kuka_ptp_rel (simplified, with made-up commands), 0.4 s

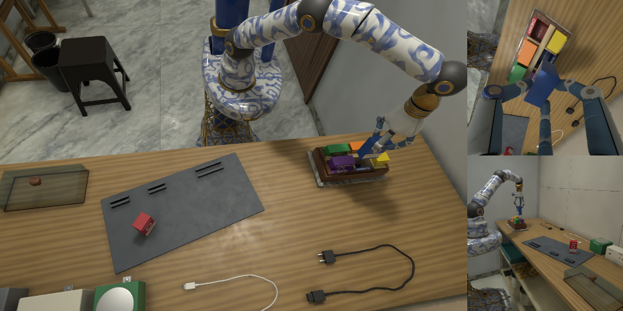R joints -32 42 16 58 -11 80 45, 503 372 1007, 2 1 -100, 100 1 2, 39, tips 0 -31 147, 23 13 146, -22 13 145. Torso joints 483. Base. Camera 838 -167 1610, -49 12 -87, 14 99 6

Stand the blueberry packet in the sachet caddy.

PTP_REL {A1 -0.80, A2 2.51, A3 -0.13, A4 -0.91, A5 0.21, A6 -0.36, A7 0.59}
GRIP(23.8)
